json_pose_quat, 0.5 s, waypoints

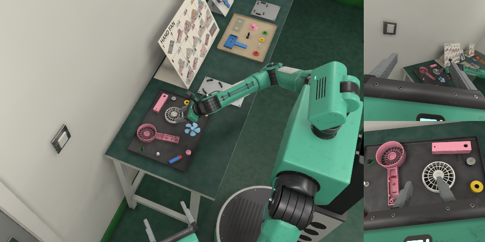R 617 -173 80, 70 9 -71, 13 -99 1, 51. L 417 418 475, 73 -68 -7, -67 -73 13, 110. Base. Camera 252 718 1526, 20 -50 -84, -92 -38 1
{"right": {"position": [0.617, -0.173, 0.080], "rotation": [0.022, -0.922, -0.064, -0.381], "gripper": 0.051}, "left": {"position": [0.417, 0.418, 0.475], "rotation": [0.291, 0.696, -0.227, 0.616], "gripper": 0.110}, "base": [0.000, 0.000, 0.000]}

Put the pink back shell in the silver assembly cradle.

{"right": {"position": [0.668, -0.072, 0.076], "rotation": [0.033, -0.920, -0.085, -0.381], "gripper": 0.054}}
